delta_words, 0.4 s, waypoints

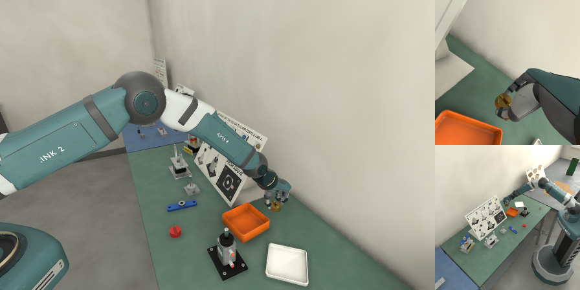R 189 521 636, -3 99 10, 93 -1 37, 19, tips 15 23 124, 15 70 125, 7 44 66. Base. Camera 587, -1 41 91, 100 3 0

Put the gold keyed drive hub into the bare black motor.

R left 50 up 58 near 72 ccw 1 close 14t501512497i501487497m500501498 B500500500
